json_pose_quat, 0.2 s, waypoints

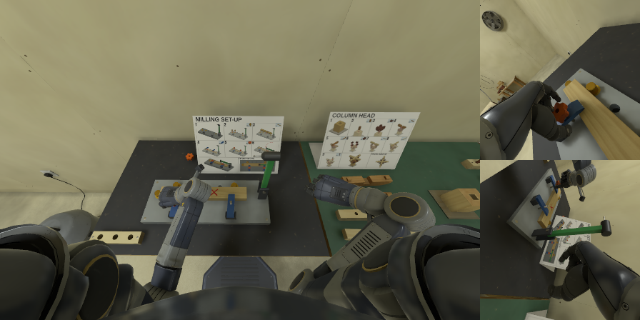R 343 -271 202, 56 -15 -82, 26 96 0, 36, tips 15 11 124, 15 82 126, 6 43 74, -10 40 66, -21 39 59. L 361 275 64, 3 17 -99, -18 -97 -17, 36, tips 15 -12 125, 15 -82 125, 7 -43 74, -10 -40 66, -21 -39 59. Base. Head 0 54. Camera 105 0 715, 58 0 -81, 0 -100 0
{"right": {"position": [0.343, -0.271, 0.202], "rotation": [0.299, 0.127, 0.945, -0.040], "gripper": 0.036, "thumb": [0.015, 0.011, 0.124], "index": [0.015, 0.082, 0.126], "middle": [0.006, 0.043, 0.074], "ring": [-0.010, 0.040, 0.066], "little": [-0.021, 0.039, 0.059]}, "left": {"position": [0.361, 0.275, 0.064], "rotation": [0.086, -0.992, 0.092, -0.008], "gripper": 0.036, "thumb": [0.015, -0.012, 0.125], "index": [0.015, -0.082, 0.125], "middle": [0.007, -0.043, 0.074], "ring": [-0.010, -0.040, 0.066], "little": [-0.021, -0.039, 0.059]}, "base": [0.000, 0.000, 0.000], "head": [-0.001, 0.950]}

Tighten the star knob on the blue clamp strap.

{"right": {"thumb": [0.016, 0.011, 0.124], "index": [0.016, 0.082, 0.126], "middle": [0.006, 0.043, 0.073], "little": [-0.022, 0.040, 0.059]}, "left": {"position": [0.355, 0.278, 0.064], "rotation": [0.087, -0.992, 0.089, -0.013], "middle": [0.007, -0.044, 0.074]}}
